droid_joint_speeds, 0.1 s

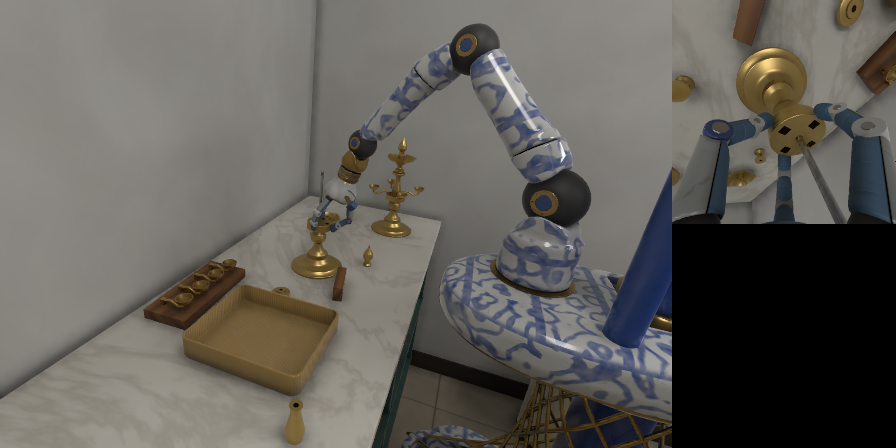R joints 29 36 13 106 3 22 -32, 571 -137 140, 32 4 -95, 93 16 32, 60, tips 0 -22 146, 39 23 146, -39 24 146. Torso joints 576. Base. Camera 223 780 555, 30 -87 -39, -93 -36 7

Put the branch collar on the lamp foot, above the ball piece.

[-0.01, 0.03, -0.01, -0.03, 0.00, 0.00, 0.00, 0.68, 0.000, 0.000, 0.000, 0.000, 0.000, 0.000, 0.000, 0.000, 0.000, 0.000, 0.000, 0.000, 0.00]
